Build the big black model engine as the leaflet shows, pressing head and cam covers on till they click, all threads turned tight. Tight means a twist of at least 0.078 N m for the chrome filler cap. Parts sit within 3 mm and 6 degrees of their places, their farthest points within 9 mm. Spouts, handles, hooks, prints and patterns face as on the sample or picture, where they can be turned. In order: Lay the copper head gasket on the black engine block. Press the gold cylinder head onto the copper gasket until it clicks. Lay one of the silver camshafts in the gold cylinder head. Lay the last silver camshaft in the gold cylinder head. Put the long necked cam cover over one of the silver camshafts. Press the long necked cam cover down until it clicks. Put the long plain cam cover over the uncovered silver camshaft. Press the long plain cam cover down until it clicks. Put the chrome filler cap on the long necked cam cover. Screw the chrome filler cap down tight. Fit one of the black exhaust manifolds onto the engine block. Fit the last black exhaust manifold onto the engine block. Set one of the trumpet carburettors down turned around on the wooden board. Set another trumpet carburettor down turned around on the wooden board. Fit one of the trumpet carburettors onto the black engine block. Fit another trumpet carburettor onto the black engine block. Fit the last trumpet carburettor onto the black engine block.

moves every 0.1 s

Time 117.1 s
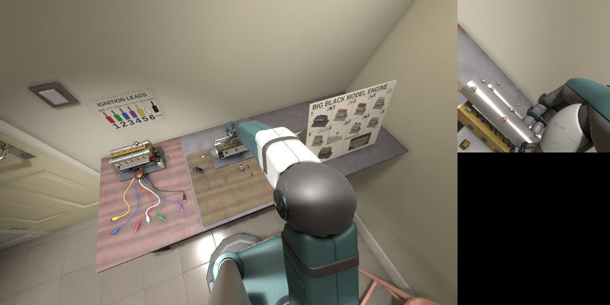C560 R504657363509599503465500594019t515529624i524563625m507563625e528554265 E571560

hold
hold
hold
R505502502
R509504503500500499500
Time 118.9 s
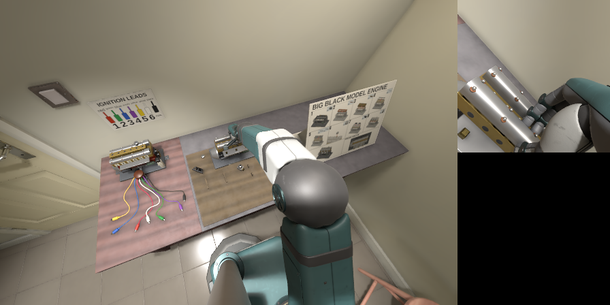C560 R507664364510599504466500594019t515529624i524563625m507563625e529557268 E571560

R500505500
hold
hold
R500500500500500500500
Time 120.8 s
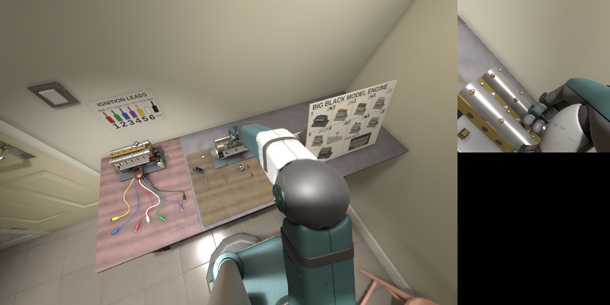C560 R507662364510599503466501594027t515525625i524567625m507568626e529557267 E571560

R497489498i500501500m500500499
R498494498t500501500m500499500
hold
R500500500
Rt500506500i500495500m500495500
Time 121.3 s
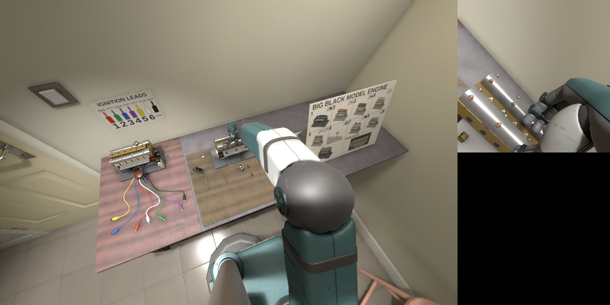C560 R506660364510599503466500594027t515526625i524568625m506568626e529555266 E571560

Rm500494500
Rt500506500i500495500m500494500
Rt500505500i500494500m500494500
Rt500505500i500495500m500494500
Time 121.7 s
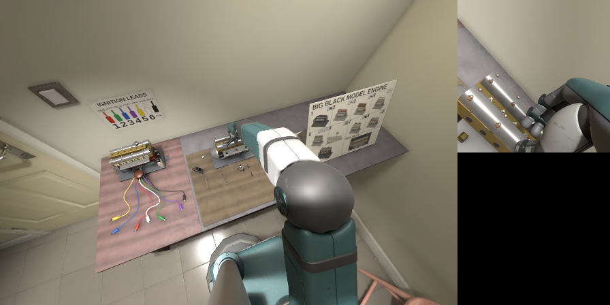C560 R506660364510599503466501594014t516532625i524562626m506561626e529555266 E571560

Rt500505500i499494500
Rt500507498i499496499m500496498
Rt499502500i500498500m500499500
R500501500
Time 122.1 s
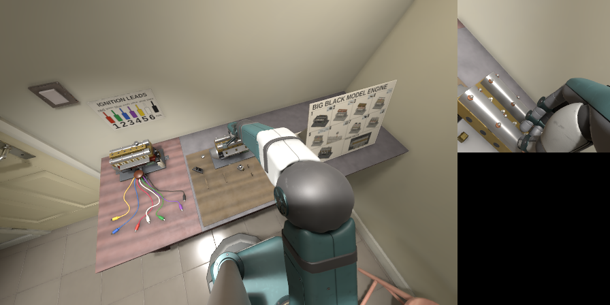C560 R506660364510599503466501594002t515539624i524556625m506556625e529555266 E571560

R500505500
R500508500
R500509500
R500510499
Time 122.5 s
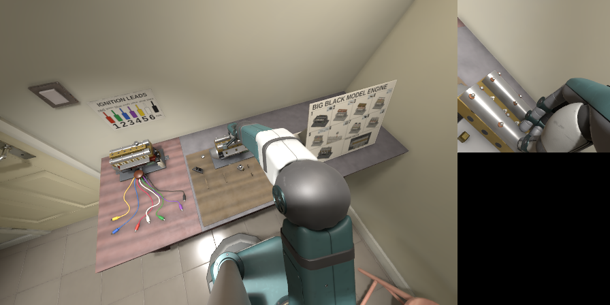C560 R506662364510599504466500594004t515537625i524556625m506555625e529556267 E571560

R501513498
R501516498t501500499
R501519498t501501499i500501500m500502502
R501520498
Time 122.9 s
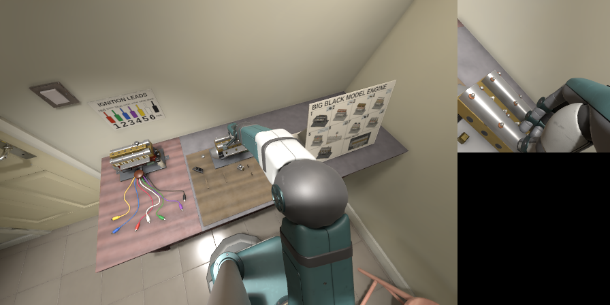C559 R506662365510599505466498594004t514536624i524555625m506554623e528557268 E571560

R501520497m500504503
Rt501503499i500501500
Rt501507498i499498499m500501501
hold
R501516497
R501508498i500498500
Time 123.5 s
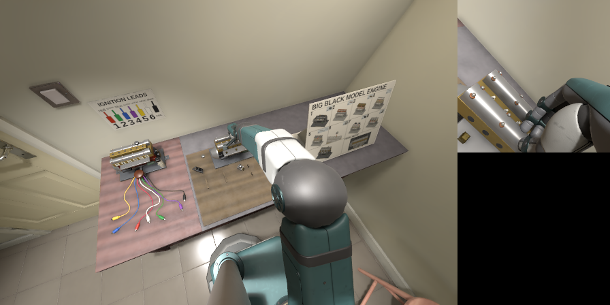C560 R506663365510599505466499594004t514537624i523555625m506555622e528557268 E571560

R501500498t502505499
R501491498t501501500i500501500m500502502
R501483498t501495501i500504500m500505502
R500477499t500492501i500506500m500506501
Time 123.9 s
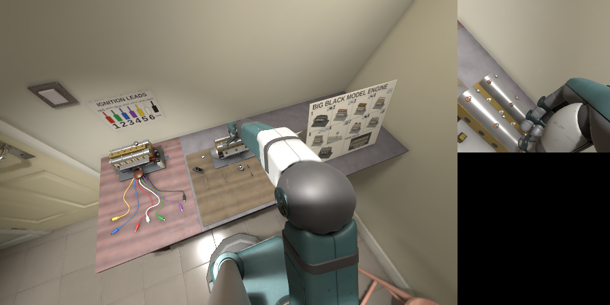C560 R506658363510599503466500594006t515537624i523558625m506559625e529555266 E571560

R500482499t500493501
R500490500
hold
R500500500
hold
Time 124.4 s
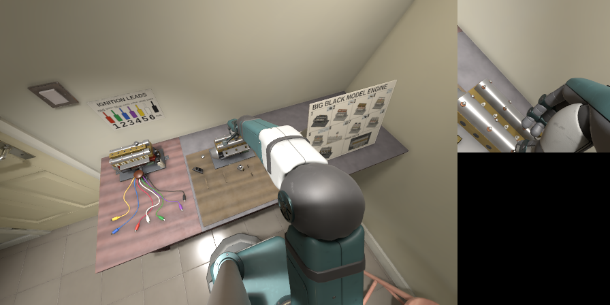C560 R506654364510599503466501594015t515532624i524562625m506562625e529553264 E571560

Rt500499500i500501500
Rt500492501i500510502m500495496
Rt500477503i498525503m499483480
Rt500465501i493536500m499480462
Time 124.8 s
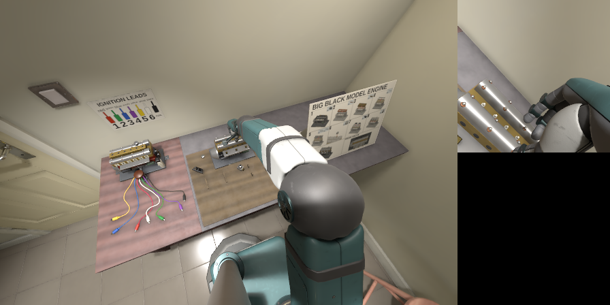C560 R506654364510599503466501594031t515518627i523579628m505550613e529553264 E571560

Rt500464497i493533496m501488458
Ri494520495m501497472
Ri497509497m501500488
Rm500500495
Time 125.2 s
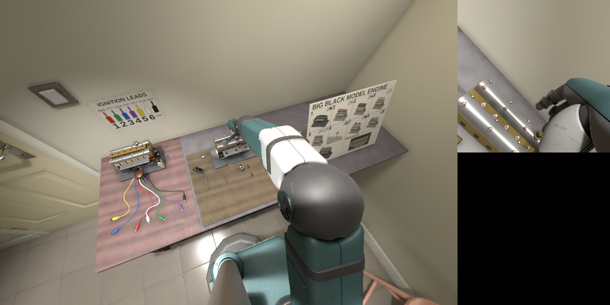C560 R506654364510599503466501594070t515489623i516606624m506542578e529553264 E571560

Rm500501496
hold
R493500501500499500500t500516501i499488502m500501499
R479499502500498501500
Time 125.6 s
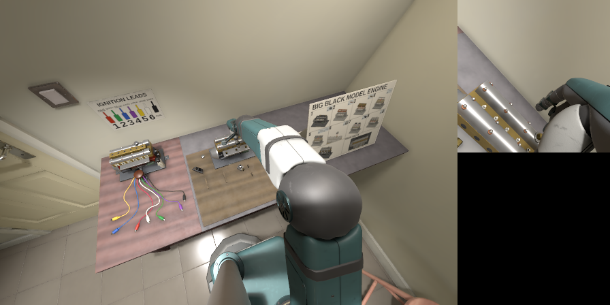C560 R504654364510599503465500594061t515496624i515600625m506544574e529553264 E571560

R463500502499497502500t500515501i500487501
R448500502499497504500t500512500i500489500
R440504501499497504500t500514500i500489500
R438512499499496504500t500514500i500489500
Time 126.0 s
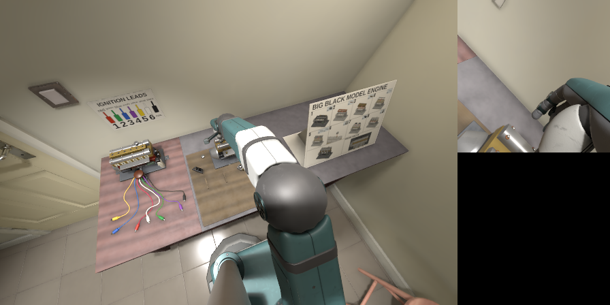C560 R483655365505600502461500592037t515513624i515585626m506544574e521558266 E571560

R444526497499496504500t500511500i500489500
R454541496499497503500t500508500i500488500
R465552496499498503500t500501500i500495500
R474558496t500501500i500494500
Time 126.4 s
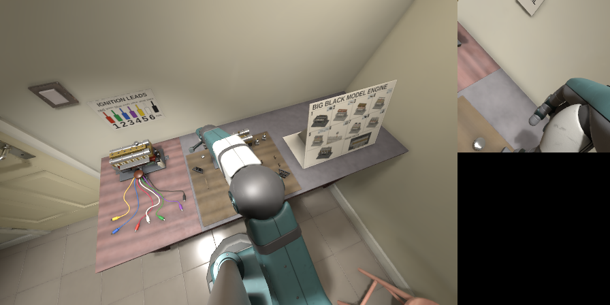C560 R465673363501600500457501590023t515521625i515574626m506544574e512570271 E571560

R481552497500499502500t500501499i500496499
R487541497t501511498i501487498m500500498
R493525498t500504499i500495499m500500499
R497511499t501511498i501489498m500500498
